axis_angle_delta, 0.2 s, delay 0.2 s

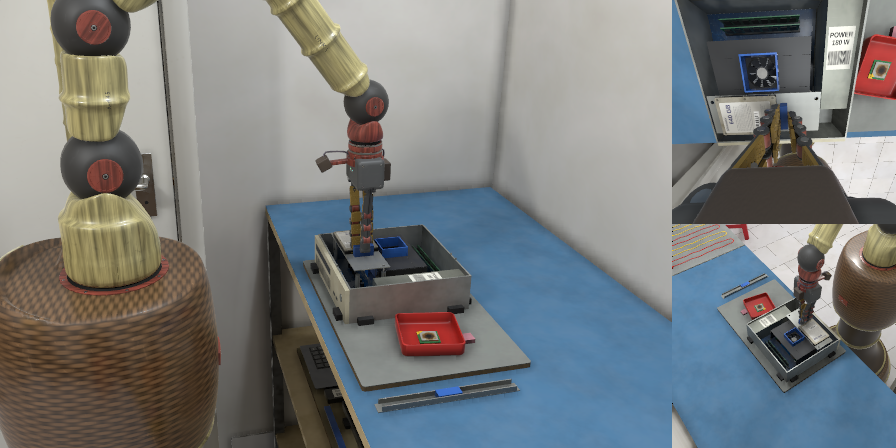R 497 84 120, 0 0 -100, 4 -100 0, 12. Camera 184 -1145 686, 19 90 -39, 98 -20 1

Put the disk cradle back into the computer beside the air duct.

position: 0.0 0.0 -1.0; rotation: 1.00 0.05 0.00 1.2; gripper: 0.8
